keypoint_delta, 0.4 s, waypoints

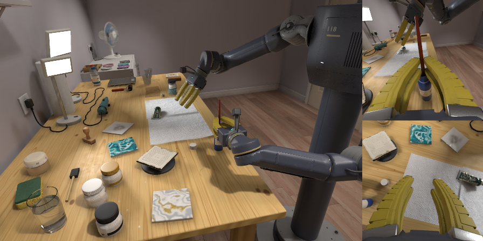R -22 391 970, -60 77 -22, -35 0 94, 45. L 131 410 792, -21 4 98, 98 1 21, 6. Camera 543, -3 45 89, 100 6 0

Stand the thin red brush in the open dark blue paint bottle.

R500500500498500504502500496 L500500500538500508462500492
